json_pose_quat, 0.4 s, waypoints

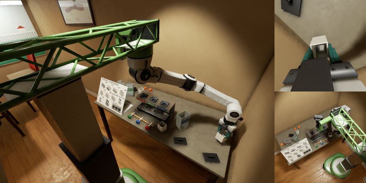R 618 -495 91, 0 0 -100, 48 88 0, 50. Base. Camera -177 -394 890, 63 54 -55, 61 -79 -8
{"arm": {"position": [0.618, -0.495, 0.091], "rotation": [0.000, 0.245, 0.970, 0.000], "gripper": 0.050}, "base": [0.000, 0.000, 0.000]}

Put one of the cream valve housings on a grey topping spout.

{"arm": {"position": [0.619, -0.494, 0.092], "rotation": [0.000, 0.244, 0.970, -0.001], "gripper": 0.040}, "base": [0.029, 0.041, 0.138]}
